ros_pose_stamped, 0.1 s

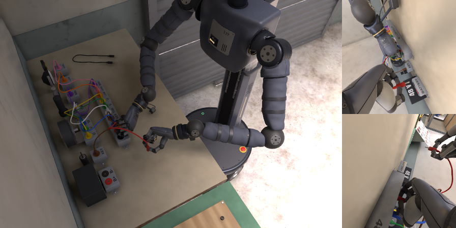R 638 -100 48, 83 -44 -35, 48 88 4, 0, tips 13 39 104, 18 59 108, 7 45 63, -10 43 56, -22 42 51. L 608 97 105, 93 5 -36, -6 100 0, 1, tips 18 -35 106, 18 -56 108, 7 -46 63, -10 -44 55, -22 -42 51. Base. Camera 917 617 1214, -37 -43 -82, -76 65 0
right_pose: {position: {x: 0.6383, y: -0.1003, z: 0.0478}, orientation: {x: 0.212, y: 0.794, z: -0.126, w: 0.556}}
right_gripper: {position: 0.0000}
right_thumb: {thumb_x: 0.0125, thumb_y: 0.0386, thumb_z: 0.1037}
right_index: {index_x: 0.0182, index_y: 0.0589, index_z: 0.1079}
right_middle: {middle_x: 0.0066, middle_y: 0.0446, middle_z: 0.0632}
right_ring: {ring_x: -0.0105, ring_y: 0.0427, ring_z: 0.0559}
right_little: {little_x: -0.0219, little_y: 0.0421, little_z: 0.0508}
left_pose: {position: {x: 0.6082, y: 0.0969, z: 0.1048}, orientation: {x: -0.023, y: 0.826, z: 0.016, w: 0.563}}
left_gripper: {position: 0.0015}
left_thumb: {thumb_x: 0.0179, thumb_y: -0.0345, thumb_z: 0.1063}
left_index: {index_x: 0.0185, index_y: -0.0564, index_z: 0.1080}
left_middle: {middle_x: 0.0068, middle_y: -0.0456, middle_z: 0.0629}
left_ring: {ring_x: -0.0100, ring_y: -0.0438, ring_z: 0.0554}
left_little: {little_x: -0.0219, little_y: -0.0419, little_z: 0.0507}
base: {forward: 0.0000, left: 0.0000, turn_left: 0.000}

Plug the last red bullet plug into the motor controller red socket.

right_pose: {position: {x: 0.6392, y: -0.0993, z: 0.0476}, orientation: {x: 0.209, y: 0.797, z: -0.133, w: 0.550}}
right_gripper: {position: 0.0005}
right_thumb: {thumb_x: 0.0155, thumb_y: 0.0456, thumb_z: 0.0997}
right_index: {index_x: 0.0202, index_y: 0.0494, index_z: 0.1029}
right_middle: {middle_x: 0.0066, middle_y: 0.0446, middle_z: 0.0631}
right_ring: {ring_x: -0.0107, ring_y: 0.0428, ring_z: 0.0558}
right_little: {little_x: -0.0213, little_y: 0.0412, little_z: 0.0514}
left_pose: {position: {x: 0.6109, y: 0.0960, z: 0.1035}, orientation: {x: -0.023, y: 0.826, z: 0.016, w: 0.562}}
left_gripper: {position: 0.0006}
left_thumb: {thumb_x: 0.0189, thumb_y: -0.0425, thumb_z: 0.1024}
left_index: {index_x: 0.0197, index_y: -0.0487, index_z: 0.1035}
left_middle: {middle_x: 0.0068, middle_y: -0.0453, middle_z: 0.0622}
left_ring: {ring_x: -0.0102, ring_y: -0.0436, ring_z: 0.0557}
left_little: {little_x: -0.0222, little_y: -0.0419, little_z: 0.0512}
